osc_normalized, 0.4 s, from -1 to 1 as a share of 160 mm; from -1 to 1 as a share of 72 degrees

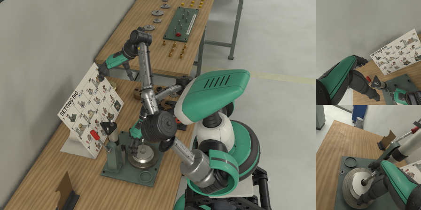R 392 -61 85, -16 11 -98, 61 79 -1, 96, tips 15 -11 123, 24 105 124, 6 105 126, -10 41 66, -21 39 60. L 491 -79 480, 0 0 -100, -100 0 0, 96, tips 15 12 123, 21 -106 124, 4 -106 125, -13 -107 122, -28 -104 102. Base. Camera 196 986 1321, 9 -73 -67, -99 -13 1

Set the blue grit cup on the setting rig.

[-0.002, -0.064, 0.279, 0.000, 0.000, 0.000, -0.66, 0.000, 0.084, 0.005, 0.000, -0.087, 0.008, 0.000, -0.058, -0.004, 0.000, 0.000, 0.000, 0.000, 0.000, 0.000, 0.000, 0.000, 0.000, 0.000, 0.000, 0.000, -1.00, 0.000, 0.000, 0.000, 0.000, 0.000, 0.000, 0.000, 0.000, 0.000, 0.000, 0.000, 0.000, 0.000, 0.000, 0.000, 0.000, 0.000, 0.000]
